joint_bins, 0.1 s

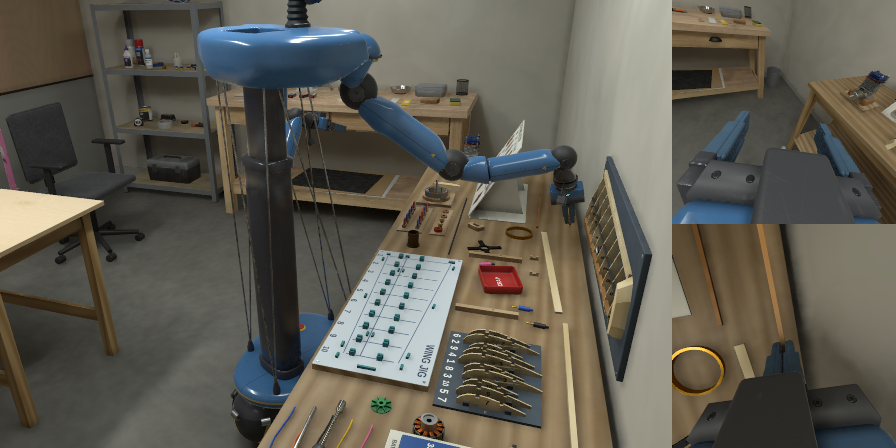R joints 52 47 56 13 -87 -81, 533 -703 68, 34 -5 -94, 47 -85 22, 6. L joints 33 -15 144 34 -66 -28, 467 330 205, 94 0 -34, 0 -100 0, 94. Torso joints 626. Base. Camera -1072 -1409 752, 61 69 -40, 74 -67 -2

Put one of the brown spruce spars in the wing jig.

135 121 151 140 117 122 0 128 128 128 128 128 128 255 128 128 128 128
